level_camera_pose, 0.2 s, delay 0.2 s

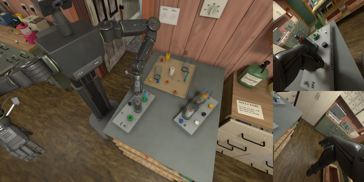R -404 477 111, 0 100 0, 75 0 -67, 81, tips 13 -10 103, 18 89 104, 3 90 105, -11 90 102, -24 88 86. L -30 731 495, 0 100 0, 3 0 100, 0, tips 13 -35 104, 20 -41 105, 5 -40 104, -9 -34 53, -18 -33 48. Base. Camera 1651, -3 81 58, 100 4 0
R399619278500600500575500433081t500500500i500500500m500500500r500500500l500500500 L492683374500600500503500600000t500500500i500500500m500500500r500500500l500500500 B500500500

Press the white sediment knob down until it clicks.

L493683374500600500503500600000t500496498i500499500m500498500r500500498l500500498
